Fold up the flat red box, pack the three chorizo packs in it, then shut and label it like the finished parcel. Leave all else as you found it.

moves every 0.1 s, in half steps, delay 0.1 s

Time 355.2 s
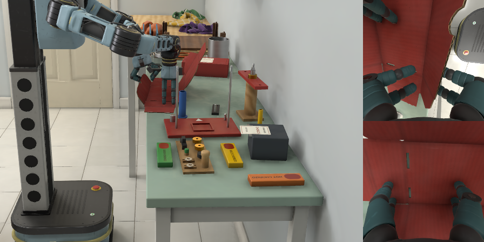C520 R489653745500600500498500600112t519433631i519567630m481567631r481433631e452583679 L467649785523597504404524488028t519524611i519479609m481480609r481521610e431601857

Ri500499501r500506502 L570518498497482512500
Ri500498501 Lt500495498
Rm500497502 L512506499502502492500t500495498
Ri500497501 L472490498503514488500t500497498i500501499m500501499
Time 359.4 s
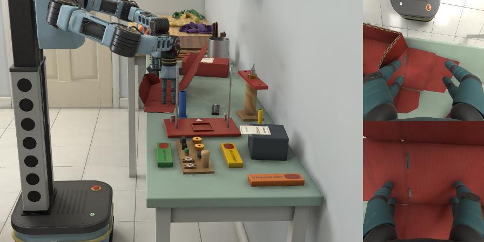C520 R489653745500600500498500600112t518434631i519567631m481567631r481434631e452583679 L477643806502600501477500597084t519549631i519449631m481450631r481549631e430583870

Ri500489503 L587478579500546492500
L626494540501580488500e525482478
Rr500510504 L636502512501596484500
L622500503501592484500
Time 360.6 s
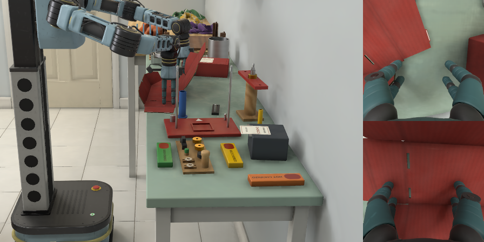C520 R489653745501600500498500600112t519434631i519567631m481566631r481434631e452583679 L505648814514599495540499592082t519549631i519451631m481451631r481549631e437584862

L414492457497462490500
L423502441497454488500
L440512426497456488500
L465518416497464490500m500498499
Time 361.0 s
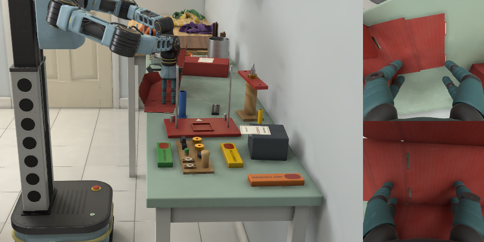C520 R488653745500600500498500600112t519434631i519566631m481566631r481434631e452584679 L491645808522598497520499598082t519549631i519451631m481452632r481549631e431584869

Rr500509503 L495522416498478494500
Ri500488504m500494503 L527526423500492498500
L537522446
L524512475m500497500
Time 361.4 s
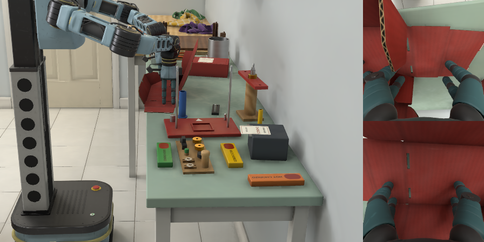C520 R488653745500600500498500600112t519434631i519566631m481566631r481434631e452584679 L489650793526596500503499600082t519549631i519451632m481452631r481549631e438589858

L490496495
L452480505
L436452500
L446416491500500498500e499466522
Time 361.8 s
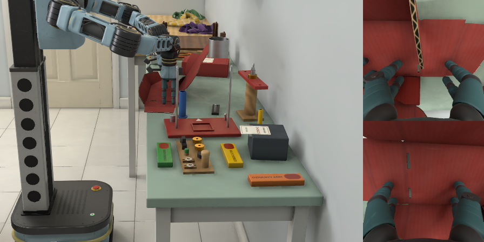C520 R488653745501600500498500600112t519434631i519566631m481566631r481434631e452583679 L488649792527596500504499600082t519549631i519451632m481450631r481549631e437589858

Rm500493502 L475404515500500508500
L504418566502500528500m500501500
Rr500508503 L518448605503500542500
Rt500505503 L521472610501500544500
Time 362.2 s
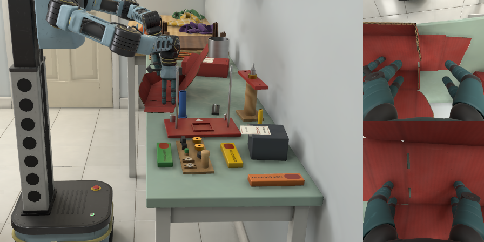C520 R488653745501600500498500600112t519434631i519566631m481566631r481434631e452583679 L481635795522597500504500600082t519549631i519451632m481450631r481549631e436582864

L515488581500500534500
Ri500488503 L509496545
Rt500506502
L502498502502500502500
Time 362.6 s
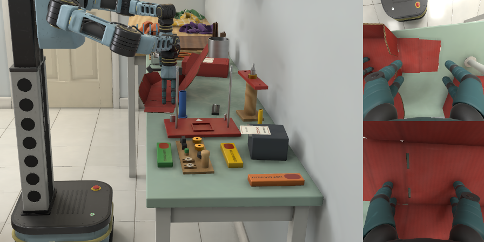C520 R488653745500600500498500600112t519433632i519566631m481565631r481434631e452583679 L484631811501600499504501600082t519549631i519451632m481450631r481549631e433579868

hold
Rt500507502m500494502
Rr500509503 L500508498t500492495i500509493m500510492r500490492
Ri500489504m500495502 L500518502t500489488i500511489m500513488r500488487
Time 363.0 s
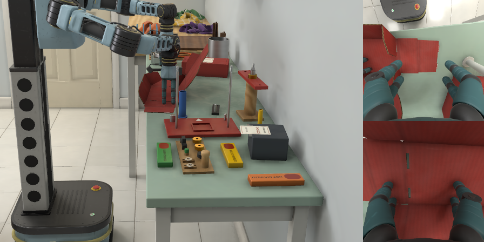C520 R488653745500600500498500600112t519433631i519565631m481566631r481434631e452583679 L484631811500600500504500600082t519549631i519451632m481450631r481549631e433579868

L500528504t500485485i500515485m500518484r500483484
Ri500489504 L500532504t500485484i500515484m500515485r500486485
L500534504t500488489i500512488m500511489r500489489
L502534504t500490492i500509491m500509492r500491492
